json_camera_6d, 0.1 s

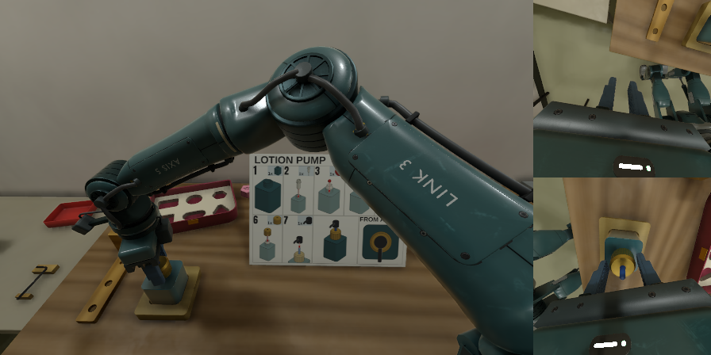R -222 184 433, 0 82 57, -32 -54 78, 50. L -467 179 266, 1 82 57, 100 0 -1, 22. Base. Head -15 34. Camera 511, 0 -82 -57
{"right": {"position": [-0.222, 0.184, 0.433], "rotation": [-0.948, 0.181, -0.262, -0.318, -0.538, 0.781], "gripper": 0.050}, "left": {"position": [-0.467, 0.179, 0.266], "rotation": [0.009, -0.568, 0.823, 1.000, -0.002, -0.012], "gripper": 0.022}, "base": [0.000, 0.000, 0.000], "head": [-0.260, 0.602]}

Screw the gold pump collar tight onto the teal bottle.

{"right": {"position": [-0.222, 0.183, 0.432], "rotation": [-0.890, 0.259, -0.376, -0.457, -0.504, 0.733], "gripper": 0.050}, "left": {"position": [-0.468, 0.179, 0.266], "rotation": [0.009, -0.568, 0.823, 1.000, -0.002, -0.012], "gripper": 0.022}, "base": [0.000, 0.000, 0.000], "head": [-0.260, 0.602]}
